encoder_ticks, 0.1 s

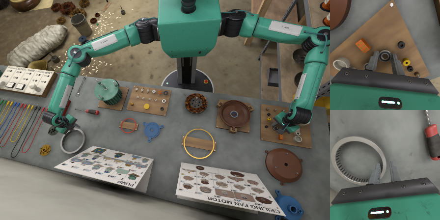R joints 101 66 -123 50 -72 76 102, 583 -745 847, -1 0 -100, -86 51 1, 24. L joints 98 67 -117 88 -86 70 -37, 582 510 806, 0 -1 -100, -83 -55 1, 34. Torso joints 562. Base. Camera 864 -38 1810, -38 -11 -92, -2 99 -12
3194,2798,649,2622,1233,2908,3207,24,3161,2811,722,3050,1074,2850,1629,34,562,0,0,2048

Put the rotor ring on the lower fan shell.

3194,2798,649,2622,1233,2908,3207,24,3175,2816,728,3062,1074,2869,1635,1,562,0,0,2048
